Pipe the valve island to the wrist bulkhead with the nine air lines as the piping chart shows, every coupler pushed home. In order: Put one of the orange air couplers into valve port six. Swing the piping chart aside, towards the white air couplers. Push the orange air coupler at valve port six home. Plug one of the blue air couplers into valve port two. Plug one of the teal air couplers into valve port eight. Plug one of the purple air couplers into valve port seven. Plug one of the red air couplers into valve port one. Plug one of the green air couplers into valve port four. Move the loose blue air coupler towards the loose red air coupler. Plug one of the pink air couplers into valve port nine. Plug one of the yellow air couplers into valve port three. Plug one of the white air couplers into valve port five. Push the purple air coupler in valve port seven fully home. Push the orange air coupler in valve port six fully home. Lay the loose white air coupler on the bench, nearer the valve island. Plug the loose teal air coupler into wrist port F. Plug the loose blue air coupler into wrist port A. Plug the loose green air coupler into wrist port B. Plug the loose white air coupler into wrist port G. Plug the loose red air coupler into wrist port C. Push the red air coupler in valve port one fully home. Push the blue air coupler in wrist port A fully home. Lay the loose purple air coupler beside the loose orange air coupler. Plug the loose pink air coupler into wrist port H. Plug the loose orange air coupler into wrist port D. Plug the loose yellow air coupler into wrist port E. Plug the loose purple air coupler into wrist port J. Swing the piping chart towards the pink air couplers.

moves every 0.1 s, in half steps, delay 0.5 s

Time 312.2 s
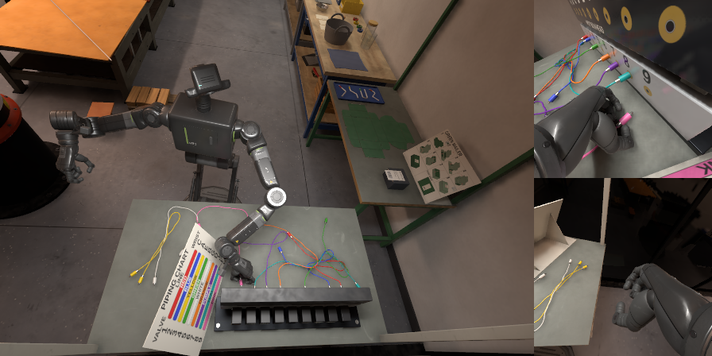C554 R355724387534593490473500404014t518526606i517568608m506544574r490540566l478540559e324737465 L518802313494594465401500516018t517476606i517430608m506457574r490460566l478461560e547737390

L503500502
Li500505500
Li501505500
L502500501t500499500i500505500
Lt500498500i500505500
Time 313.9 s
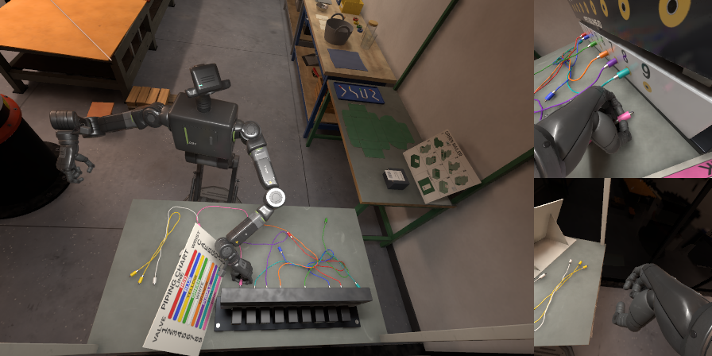C554 R355724388534593490473500404014t518526606i517568608m506544574r490540566l478540559e324737465 L518804313494594465401500516002t517466605i520443607m506457571r490460563l479460557e546739391

L502466501m500500497r500499498l500499498
L502478501
hold
Lm500498499r500499498l500499499
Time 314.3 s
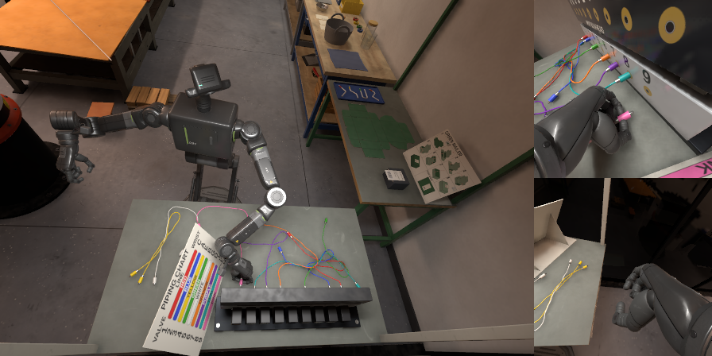C554 R355724388534593490473500404014t518526606i517568608m506544574r490540566l478540559e324737465 L518801313494593465401500516002t518466606i519442607m506457567r490460560l479460554e547738390

hold
L502496501499498502500
L502480501500492507500r500498499
L502460504501486513500
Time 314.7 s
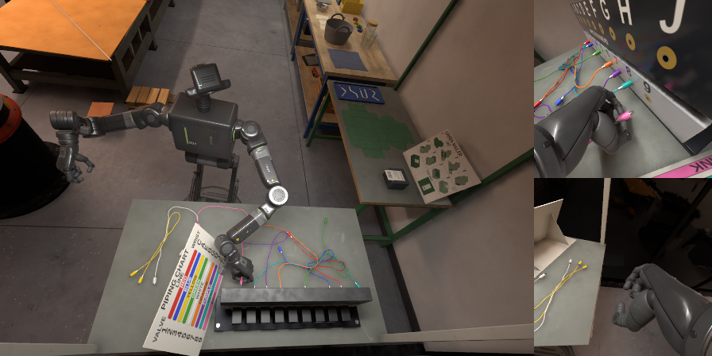C554 R355724388534593490473500404014t518526606i517568608m506544574r490540566l478540559e324737465 L518795313494593465401500517002t518466606i519442607m507457564r490459558l478459552e548734390

L501440506502480518500
L501436510503478521500
L498448525502476523500
L498472537502476523500
L500506522500478519500e510504507
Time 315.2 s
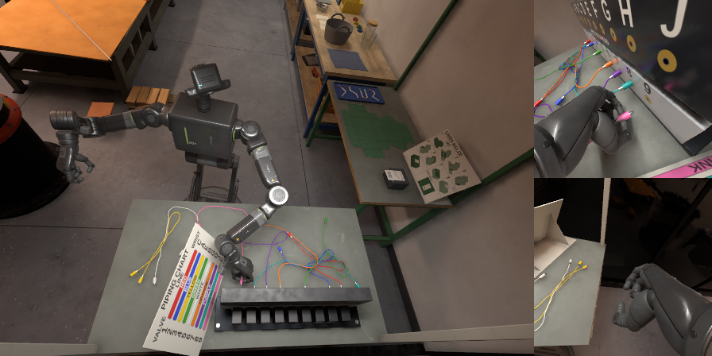C554 R355724388534593490473500404014t518526606i517568608m506544574r490540566l478540559e324737465 L518794313493593465401499515003t518466606i519442607m507455563r490458556l478458551e548734390

L501532491501486513500t502495497i501507496
L503544466500492507500t501497498i500506497
L502540456501498503500
L503528462t501495497i501507496
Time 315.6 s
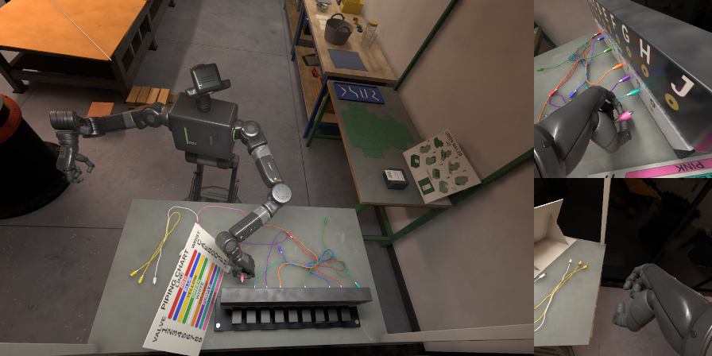C554 R355724388534593490473500404014t518526606i517568608m506544574r490540566l478540559e324737465 L517783315486592465401485500003t518466606i519442607m507455563r490457555l478458551e551731390

L502518471t501493496i502509495
L503508485t501491495i502510494
Lt500496498i501506497m500500499l500500499
Lt501497498
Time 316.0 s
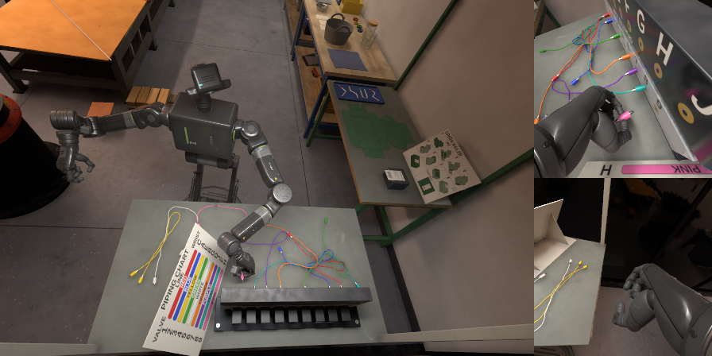C554 R355724388534593490473500404014t518526606i517568608m506544574r490540566l478540559e324737465 L517787315481591463404476489003t518466606i518442607m507455563r490457555l478458551e550732390

hold
hold
hold
L501498496500502500500
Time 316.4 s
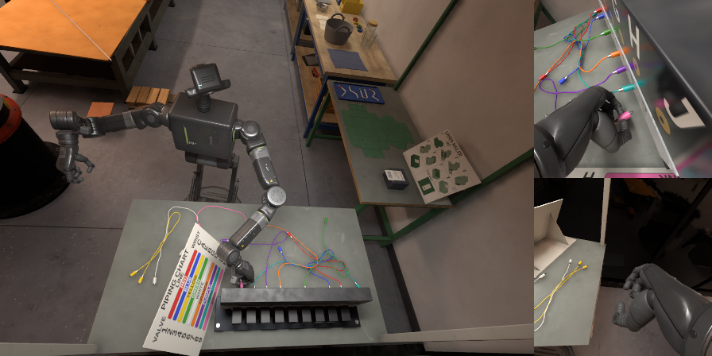C554 R355724387534593490473500404014t518526606i517568608m506544574r490540566l478540559e324737465 L517792308481591463404476489002t518466605i518442607m507455563r490457555l478458551e545734388

L499498490502506501500
L499498487503508499500
L499498487503508499500
L500498488
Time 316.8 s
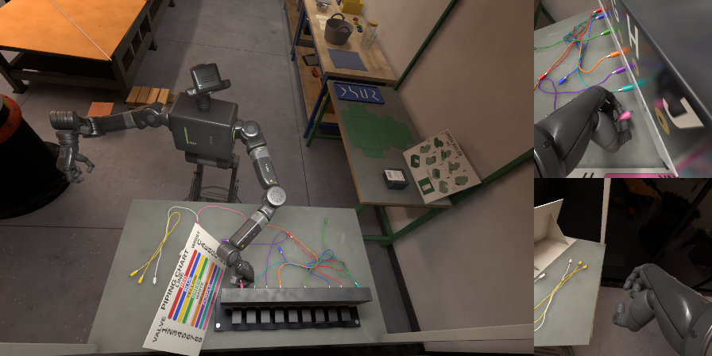C554 R355724388534593490473500404014t518526606i517568608m506544574r490540566l478540559e324737465 L517792308481591463404476489003t518466605i518442607m507455562r490456555l478458550e545734388

L500498488
L503498488
L503498488
L503496488
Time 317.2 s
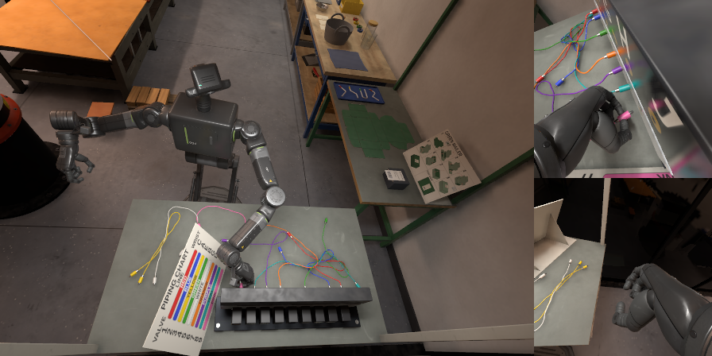C554 R355724388534593490473500404014t518526606i517568608m506544574r490540566l478540559e324737465 L517792307480591465403476492003t519466605i518442607m507455562r490456555l478458550e543734388

L500496488t499495498i501508497m500500501
L500496488t500493498i502510496
L500498488t501492497i502511495
L500496488t502490495i503512493
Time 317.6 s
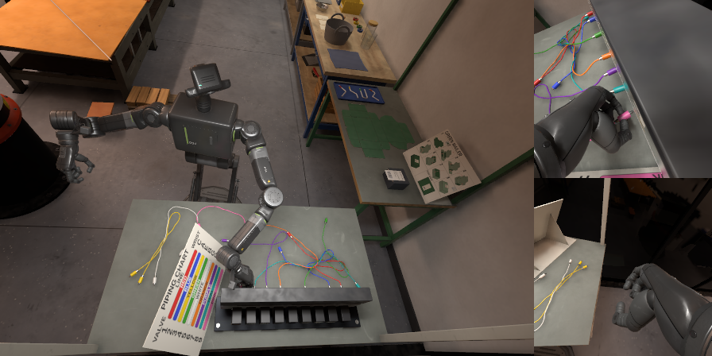C554 R355724387534593490473500404014t518526606i517568608m506544574r490540566l478540559e324737465 L517792304480592466403476494003t519466605i518442607m507455562r490456555l478458550e541733387

L502494489t503488494i503514492
L502496489t503487494i500516490
L501496491t504487493i498517488
L499502494t505486493i502516489
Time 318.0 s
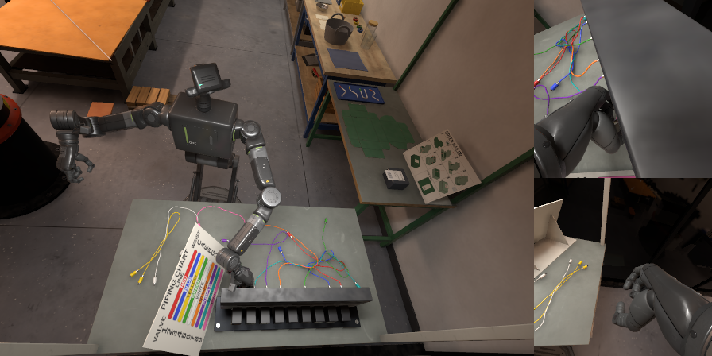C554 R355724388534593490473500404014t518526606i517568608m506544574r490540566l478540559e324737465 L517792302480592466403476493002t517465605i518442608m507455563r490456555l478458550e539733386

hold
L499500494
L499498494
hold
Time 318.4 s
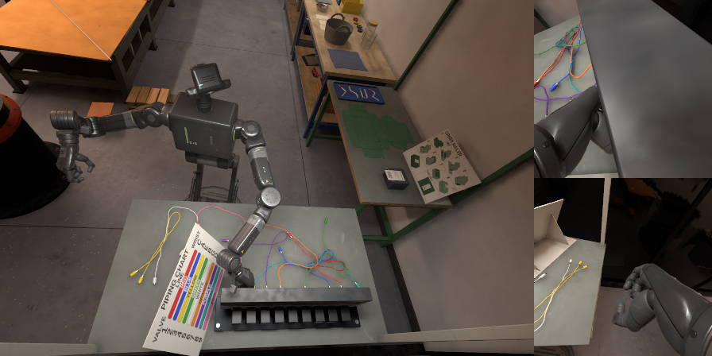C554 R356724388534593490473500404014t518526606i517568608m506544574r490540566l478540559e324737465 L518792301480592466403476493001t515465605i520443608m507455563r490456555l478458550e538733385

hold
L499498502
L500498507
L499500509
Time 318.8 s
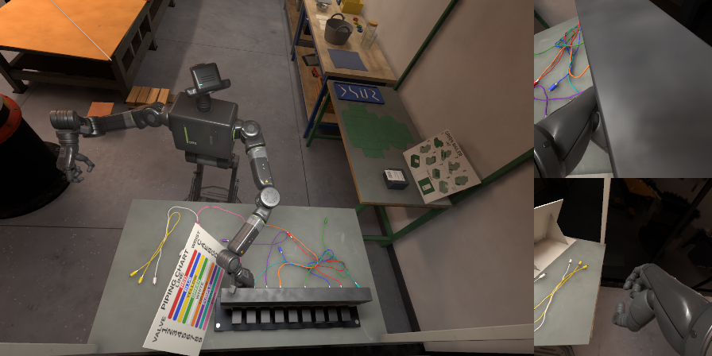C554 R355724388534593490473500404014t518526606i517568608m506544574r490540566l478540559e324737465 L517792301480592466403476493001t516465605i518443608m507455563r490456555l478458550e538733385

Lt504488494i503514492
Lt503490495i502512493
Lt503488494i503513492
Lt502487493i501516489
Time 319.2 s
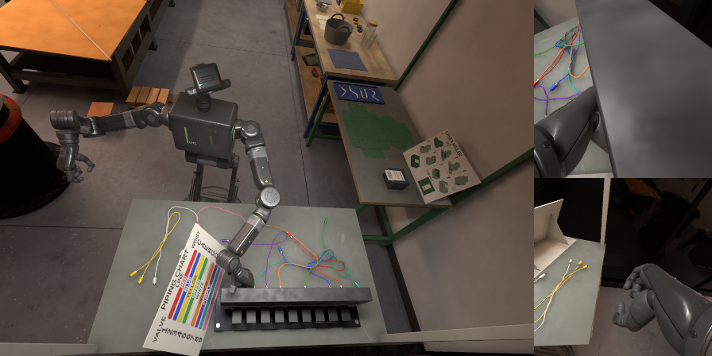C554 R355724388534593490473500404014t518526606i517568608m506544574r490540566l478540559e324737465 L517792301480592465403476493001t516465605i518443608m507455563r490456555l478458550e538733385

Lt502486493i499517488
Li503515490
hold
hold
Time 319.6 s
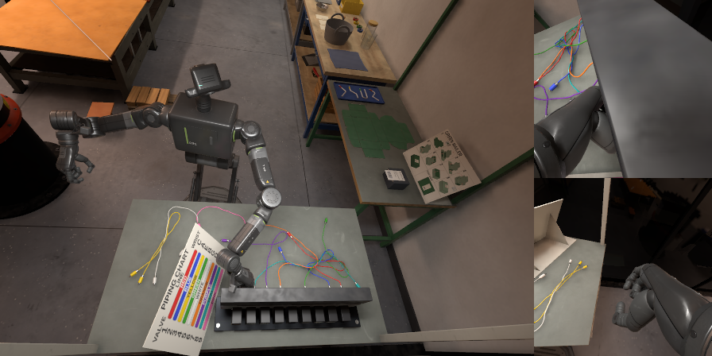C554 R355724387534593490473500404014t518526606i517568608m506544574r490540566l478540559e324737465 L517792302480592466403476494002t518465605i521443609m507455563r490456555l478458550e539733386

L501498513
L500498522
L500500529e523498508
L500498533t501487494i503513492
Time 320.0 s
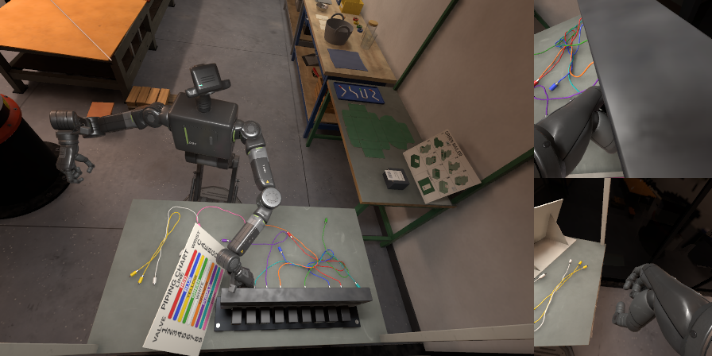C554 R355724387534593490473500404014t518526606i517568608m506544574r490540566l478540559e324737465 L517792302480592466403476494002t518465605i518443608m507455563r490456555l478458550e539733386

L501496532t501492497i502509495m500500499
L501498532t501495498i502507496
hold
L502498508
